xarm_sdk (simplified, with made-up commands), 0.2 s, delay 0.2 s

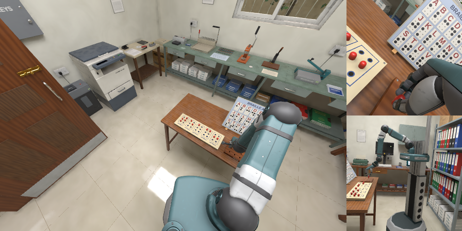R 502 -169 93, 0 0 -100, 92 -39 0, 7, tips 15 35 125, 21 57 126, 4 58 125. Base. Camera 13 189 962, 62 14 -77, 22 -98 0
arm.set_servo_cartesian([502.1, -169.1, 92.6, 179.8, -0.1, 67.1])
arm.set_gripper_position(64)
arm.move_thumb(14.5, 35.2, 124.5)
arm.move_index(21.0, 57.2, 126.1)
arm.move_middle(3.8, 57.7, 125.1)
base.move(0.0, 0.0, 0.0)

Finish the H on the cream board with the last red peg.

arm.set_servo_cartesian([575.1, -109.1, 93.8, 180.0, 0.0, 76.3])
arm.set_gripper_position(0)
arm.move_thumb(16.4, 49.7, 119.5)
arm.move_index(20.5, 46.7, 122.1)
arm.move_middle(4.3, 53.2, 123.1)
